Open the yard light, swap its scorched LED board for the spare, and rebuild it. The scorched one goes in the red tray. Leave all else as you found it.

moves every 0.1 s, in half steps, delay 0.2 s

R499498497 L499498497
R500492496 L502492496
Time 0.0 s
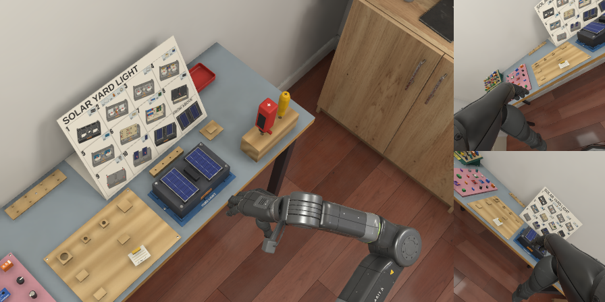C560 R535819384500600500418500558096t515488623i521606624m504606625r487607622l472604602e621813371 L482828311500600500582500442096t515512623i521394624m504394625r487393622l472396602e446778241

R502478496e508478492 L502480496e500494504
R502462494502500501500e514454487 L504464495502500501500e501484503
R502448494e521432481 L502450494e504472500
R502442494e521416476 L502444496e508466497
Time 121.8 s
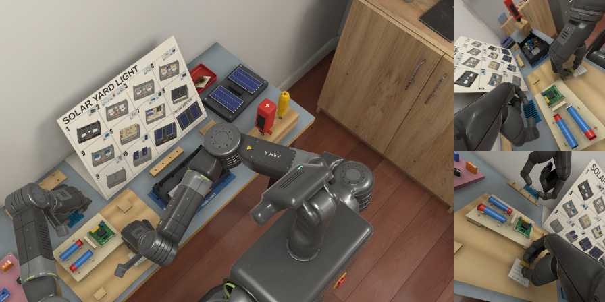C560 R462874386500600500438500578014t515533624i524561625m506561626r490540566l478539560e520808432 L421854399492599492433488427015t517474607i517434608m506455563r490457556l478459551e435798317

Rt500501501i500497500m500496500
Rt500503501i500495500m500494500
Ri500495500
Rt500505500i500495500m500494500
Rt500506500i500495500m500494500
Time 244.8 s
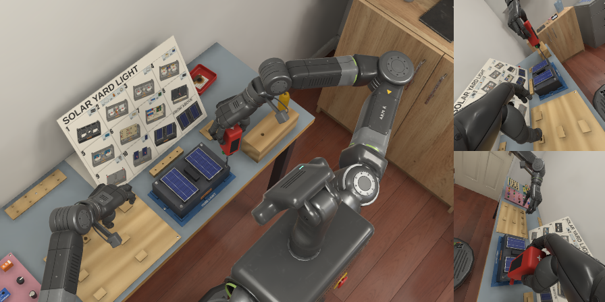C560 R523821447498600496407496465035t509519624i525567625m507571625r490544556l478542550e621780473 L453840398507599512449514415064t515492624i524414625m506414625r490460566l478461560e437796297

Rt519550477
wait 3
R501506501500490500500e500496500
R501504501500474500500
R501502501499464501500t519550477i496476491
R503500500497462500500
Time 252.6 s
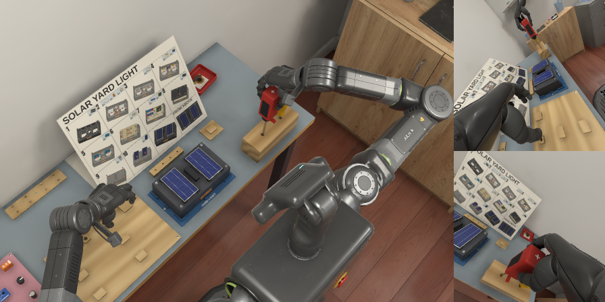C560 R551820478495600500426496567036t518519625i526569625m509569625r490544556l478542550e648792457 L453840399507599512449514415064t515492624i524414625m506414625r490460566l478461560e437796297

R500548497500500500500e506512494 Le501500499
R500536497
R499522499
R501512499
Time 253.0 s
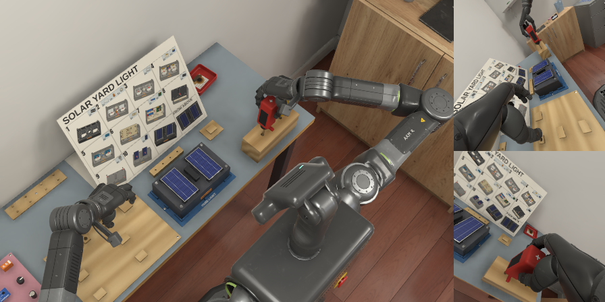C560 R551831478495600500426497567036t517519625i526569625m509570625r490544556l478542550e650794455 L453840399507599512449514415064t515492624i524414625m506414625r490460566l478461560e437796297

hold
hold
hold
R499498499t502527493i498488497m498487496
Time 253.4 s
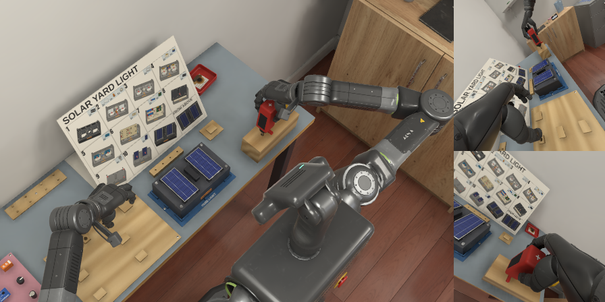C560 R551836478495600500426496567036t517519625i526569625m509570625r490544556l478542550e651795455 L453840399507599512449514415064t515492624i524414625m506414625r490460566l478461560e437796297

Rt499500500i500499500m500499500
Rt500499500i500501500m500501500
R500496497t500499500i500502500m500502500
Rt501500500i500502500m500502500
Rt500499500i500503500m500502500
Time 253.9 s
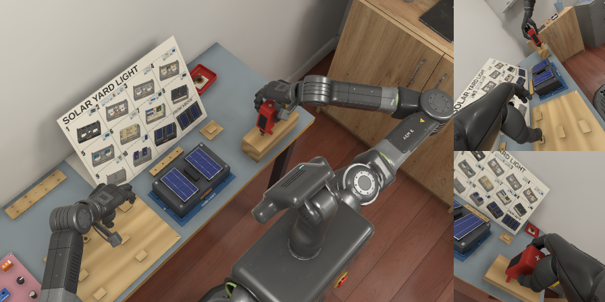C560 R551836478495600500426496567040t517516625i526571626m509571625r490544556l478542550e651795455 L453840399507599512449514415064t515492624i524414625m506414625r490460566l478461560e437796297

Rt500494499i499507500m500508500r500498503l501498502
Rt499493499i499510500m499511500r500499503l500498505
Rt498496500i498507500m498508500r500498506l500499504
Rt499500500m498503500r500499503l500499506
Rt499502500
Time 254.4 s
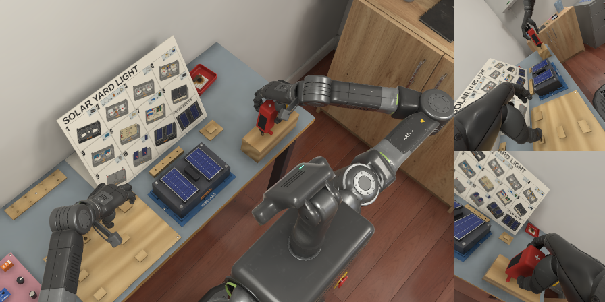C560 R551835478495600500426496567052t517512624i525578626m509579626r490542558l479540552e651795455 L453840398507599512449514415064t515492624i524414625m506414625r490460566l478461560e437796297

Rr500500502l501499504
R500484500
R500458500r500500502
R499430499r500500502
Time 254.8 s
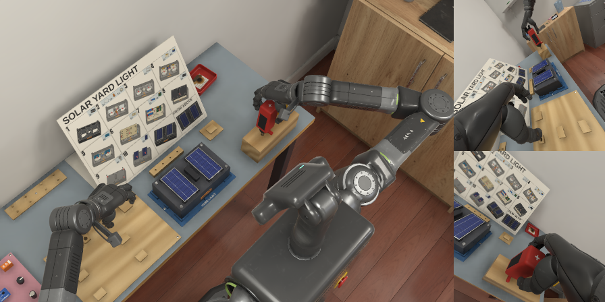C560 R551835478495600500426496567055t515512624i524581626m507582626r490541562l478539558e651795455 L453840398507599512449514415064t515492624i524414625m506414625r490460566l478461560e437796297

R499406499
R484398499500494500500
R458406498500486497500r500499501
R432424496501476496500
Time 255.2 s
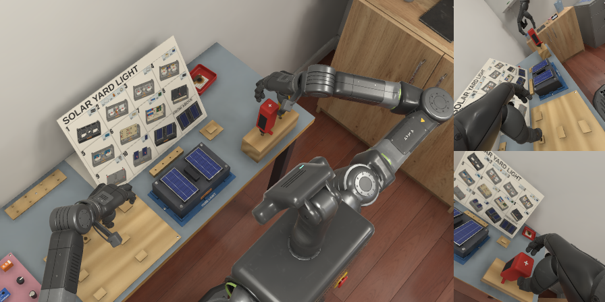C560 R551825478495600500426496567055t515512624i524581626m507582626r490541564l479539559e649793456 L453840399507599512449514415064t515492624i524414625m506414625r490460566l478461560e437796297

R418440490501468496500r500499501
R420456482500462497500e430448535
R434468473500462497500
R453478471500468497500
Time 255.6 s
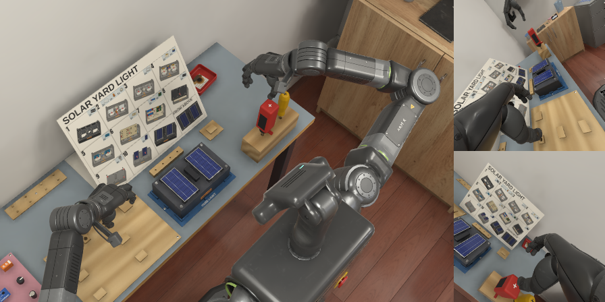C560 R539806477497600500416498555055t515512624i524581626m507582626r490540565l479539559e636783466 L453840399507599512449514415064t515492624i524414625m506414625r490460566l478461560e437796297

R473488474501476499500
R487494482500484500500
hold
hold
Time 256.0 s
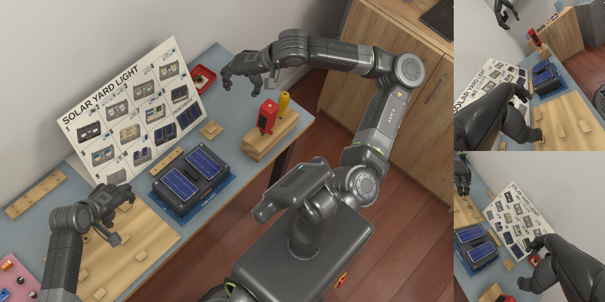C560 R528801472500600500406500533055t515512624i524581626m507582626r490540566l479539559e626777470 L453840399507599512449514415064t515492624i524414625m506414625r490460566l478461560e437796297

hold
hold
hold
hold
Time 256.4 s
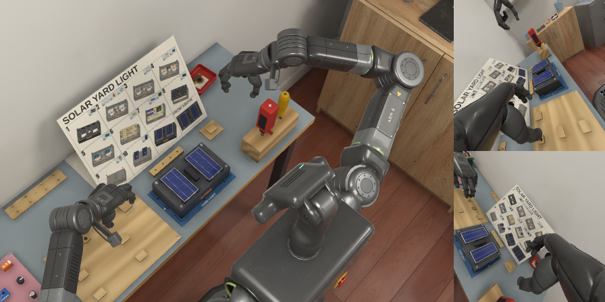C560 R528801471500600500405500530055t515512624i524581626m507582626r490540566l479539559e626776471 L453840399507599512449514415064t515492624i524414625m506414625r490460566l478461560e437796297

hold
hold
hold
hold
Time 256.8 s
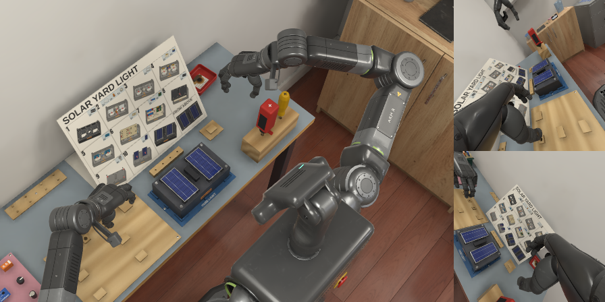C560 R528801471500600500405500530055t515512624i524581626m507582626r490540566l479539559e626777471 L453840399507599512449514415064t515492624i524414625m506414625r490460566l478461560e437796297

hold
hold
hold
hold
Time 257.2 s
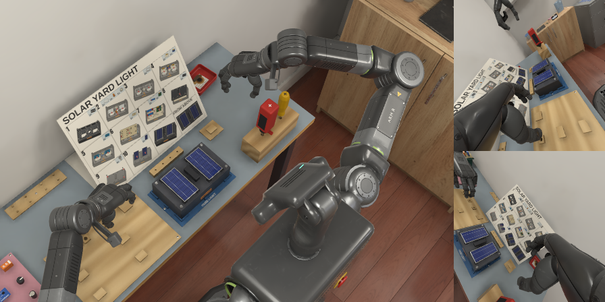C560 R528801471500600500405500530055t515512624i524581626m507582626r490540566l479539559e626777471 L453840399507599512449514415064t515492624i524414625m506414625r490460566l478461560e437796297

done
